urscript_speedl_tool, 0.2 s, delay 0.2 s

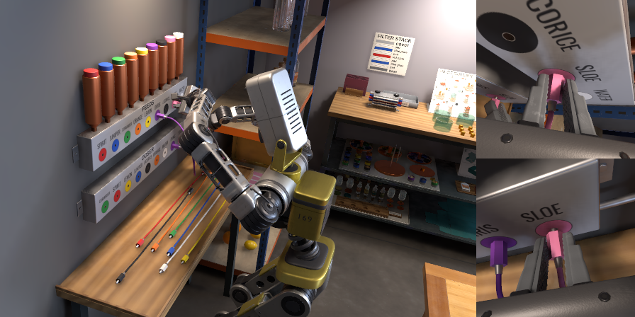R -145 844 1758, -74 65 15, 29 12 95, 17. L -177 657 1684, -55 41 73, 21 -78 59, 17. Base. Camera 1038, 4 46 89, 100 -10 0

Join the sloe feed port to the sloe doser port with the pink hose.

speedl(in_tool([0.020, 0.005, 0.019, 0.12, 0.00, 0.16]), a=5) # right
rq_move(255) # right
speedl(in_tool([-0.024, 0.004, -0.019, -0.02, 0.00, -0.01]), a=5) # left
rq_move(255) # left
set_base([0.000, 0.000, 0.00])
